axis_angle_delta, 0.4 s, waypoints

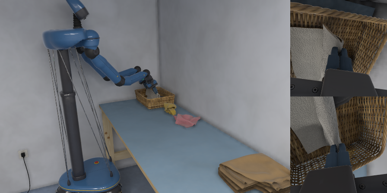R 701 -32 136, 43 -2 -90, 90 -4 43, 4. L 713 212 135, 43 -2 -90, 90 -4 43, 5. Base. Camera -343 -2194 788, 38 88 -28, 91 -41 -5

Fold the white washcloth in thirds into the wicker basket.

right position: 0.4 0.0 -1.7; rotation: -0.09 1.00 0.00 1.5; gripper: 0.0
left position: 0.3 0.0 -1.7; rotation: 0.22 0.98 -0.02 1.2; gripper: 0.7
base: 0.0 0.0 0.0
